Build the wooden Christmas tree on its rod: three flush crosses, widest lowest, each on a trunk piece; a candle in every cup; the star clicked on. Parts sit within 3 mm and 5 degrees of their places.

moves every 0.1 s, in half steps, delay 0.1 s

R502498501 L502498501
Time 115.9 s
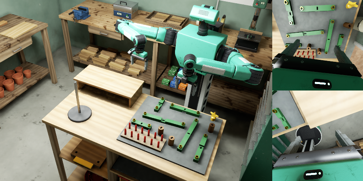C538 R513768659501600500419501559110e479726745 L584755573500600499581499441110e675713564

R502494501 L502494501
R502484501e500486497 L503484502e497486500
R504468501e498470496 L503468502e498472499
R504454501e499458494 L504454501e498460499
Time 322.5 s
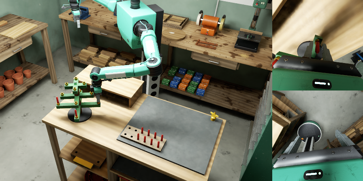C538 R382740772501600500458501591110e394698864 L443795595500600500525500403028e535722593

L502474501
L502450501
L502434501e501480498
L506434499500498500500
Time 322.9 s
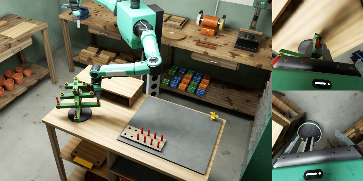C538 R382740772501600500458501591110e394698864 L443786595500600500525500403028e536719593

L528456484500486500500
L553486468501474498500
L568506457500468500500
L573516453500466500500
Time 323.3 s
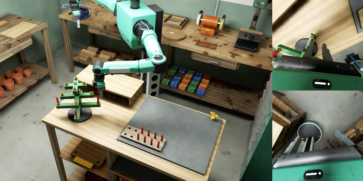C538 R382740772501600500458501591110e394698864 L455782588500600500543500410028e546717594

L572518455500466500500
L572516455500466500500
L572516455500464500500
L572516455500464500500
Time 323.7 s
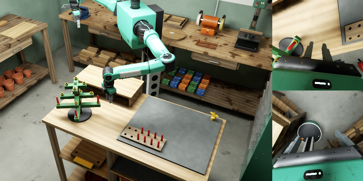C538 R382740772501600500458501591110e394698864 L470786577499600500566500425028e559716598

L571518457500466500500
L572518455500466500500
L572516455498464499500
L571516457498464499500
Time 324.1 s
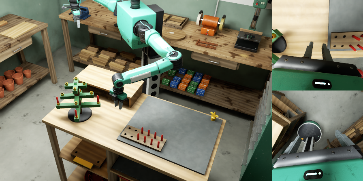C538 R382740772501600500458501591110e394698864 L486790567500600500583500445028e568714602

L571516457500466500500
L572516455500466500500
L572516455500466500500
L571516457500466500500e521500512
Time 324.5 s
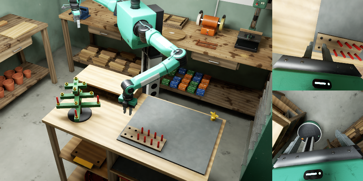C538 R382740772501600500458501591110e394698864 L501795557500600500595500468028e575712605

L571516457500464500500e521504509
L571516457500466500500
L569516455498466499500
L564520462498468499500
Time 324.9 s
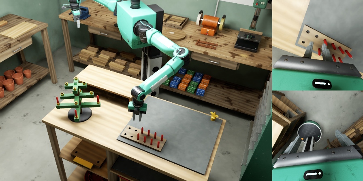C538 R382740772501600500458501591110e394698864 L516799547500600500600500494028e579712608

L543528475498480499500
L520534488497492500500
L506522499500496500500
L503506502500498500500
